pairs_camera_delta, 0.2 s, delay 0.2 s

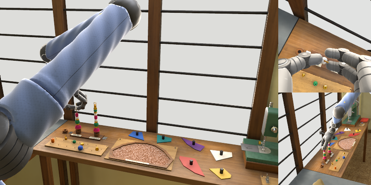R -334 81 1368, 16 69 71, 98 -19 -3, 5, tips 0 -16 159, 15 9 159, -15 14 161. Camera 1493, 1 -94 -33

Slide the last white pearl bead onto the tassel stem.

position x=+0 y=+14 z=+4 rotation rx=+0.1 ry=+0.0 rz=+0.0 grip=-5 thumb thumb_x=+0 thumb_y=+2 thumb_z=-1 index index_x=+0 index_y=+1 index_z=+0 middle middle_x=+0 middle_y=-4 middle_z=-2
